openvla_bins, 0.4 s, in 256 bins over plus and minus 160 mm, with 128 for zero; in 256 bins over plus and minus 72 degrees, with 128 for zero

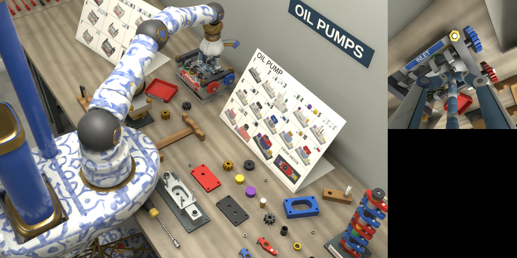R 66 -235 1728, -1 67 75, -48 65 -59, 6, tips 0 -10 147, 10 6 146, -10 6 146. Base. Camera 1236, 1 -67 -74

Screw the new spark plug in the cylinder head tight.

128 128 128 128 129 130 0 128 122 131 136 133 133 121 132 133 128 128 128
